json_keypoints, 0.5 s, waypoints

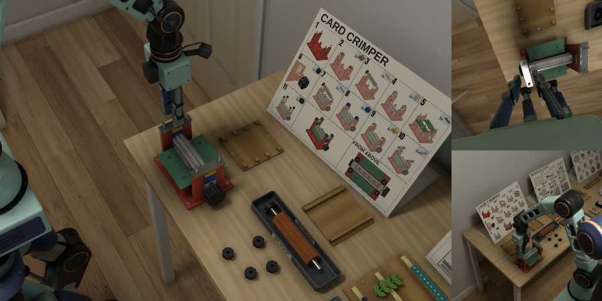R 448 17 153, 1 0 -100, -4 -100 0, 32. Base. Camera 63 -766 1104, 35 51 -78, 83 -56 1
{"arm": {"points": [447.2, 16.1, 272.6, 449.3, 42.6, 152.7, 447.4, -9.6, 152.5]}, "base": [0.0, 0.0, 0.000]}

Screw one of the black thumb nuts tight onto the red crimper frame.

{"arm": {"points": [416.9, -161.3, 284.8, 419.1, -130.9, 164.9, 416.9, -191.0, 164.7]}, "base": [0.1, -0.1, 0.000]}
